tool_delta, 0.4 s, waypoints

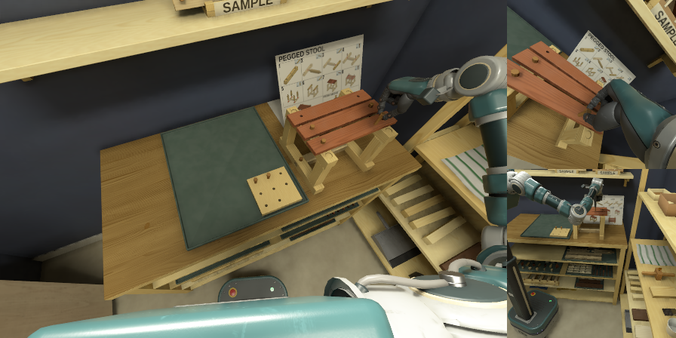R 380 430 449, -1 100 7, -39 -7 92, 1, tips 16 34 124, 16 56 125, 7 45 63, -10 43 56, -22 42 51. Base. Head -4 59. Camera 1584, 0 86 51, 100 0 0

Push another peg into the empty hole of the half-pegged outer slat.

R435518509499500499499t505533484i507469483m500499500r500499500l500500500
